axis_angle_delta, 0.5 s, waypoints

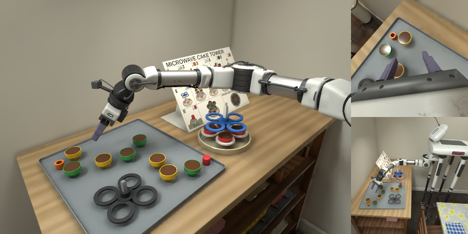R 856 396 103, 39 48 -79, 78 -63 0, 66. Base. Camera 179 615 482, 69 -56 -46, -65 -76 -4

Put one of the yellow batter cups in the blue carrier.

position: 4.9 8.1 -2.5; rotation: -0.46 0.16 -0.88 0.8
base: 0.0 0.0 0.0
